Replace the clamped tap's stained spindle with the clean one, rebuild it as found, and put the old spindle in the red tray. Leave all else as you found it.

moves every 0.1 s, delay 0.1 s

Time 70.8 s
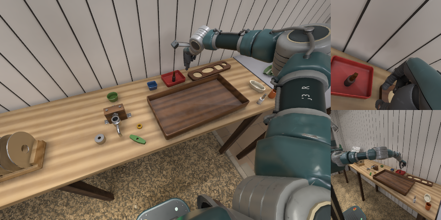C553 R528611410500600501491499600009t515530624i516564625m506544573r490540566l479539559e579542317 E479552

R550503477499514500500
R551503477499514500500
R551502477500514499500
R551502477500514499500
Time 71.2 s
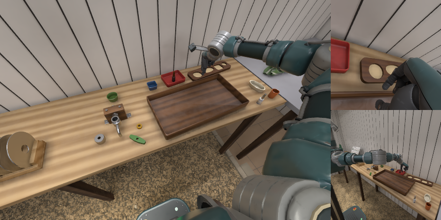C553 R550611401500600500512500599011t515528624i515565625m506543574r490540567l478539560e594546306 E479552

R551503477500513500500
R551503477500513500500
R552503477500514500500
R551503478500514500500
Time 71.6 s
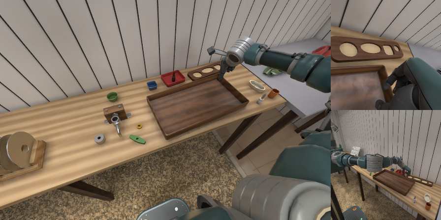C553 R572612392500600501531500595011t515528624i515565625m506543574r490540567l478539560e605551294 E479552

R551503477499514500500
R551502477499514499500
R551502477500514499500
R551503478500514500500
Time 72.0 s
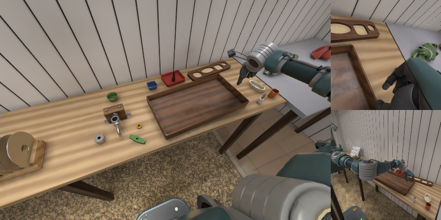C553 R594613384500600500550500586011t515528624i515565625m506543574r490540567l478539560e611555282 E479552

R551503477500514500500
R549503478500513499500e506512478
R546502480500512499500
R534502485500509500500
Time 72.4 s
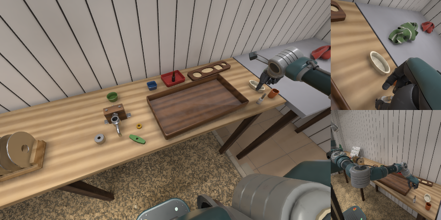C553 R616614376500600500566500575011t515528624i515565625m506543574r490540567l478539560e615560273 E479552

R522502489500506500500
R509500495
R502500498500501499500
hold
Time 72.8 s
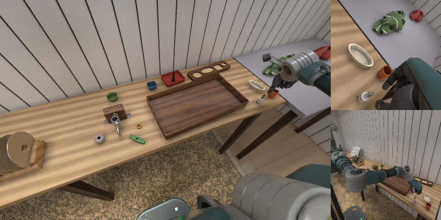C553 R624614372500600500572500570011t515528624i515565625m506543574r490540567l478539560e615561271 E479552

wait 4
R500500499
hold
hold
hold
